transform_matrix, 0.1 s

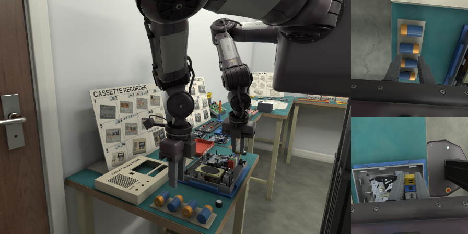R 243 -88 860, -1 -27 -96, -100 1 1, 19. L 324 252 871, 0 0 -100, -1 -100 0, 30. Base. Camera 63 758 1183, 46 -86 -24, -88 -48 3
right matrix: -0.005 -1.000 -0.011 0.243 -0.962 0.008 -0.274 -0.088 0.274 0.009 -0.962 0.860; gripper: 0.019
left matrix: 1.000 -0.013 0.004 0.324 -0.013 -1.000 -0.003 0.252 0.004 0.003 -1.000 0.871; gripper: 0.030
base: 0.000 0.000 0.000

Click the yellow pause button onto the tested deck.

right matrix: -0.005 -1.000 -0.012 0.243 -0.962 0.008 -0.274 -0.088 0.274 0.010 -0.962 0.857; gripper: 0.000
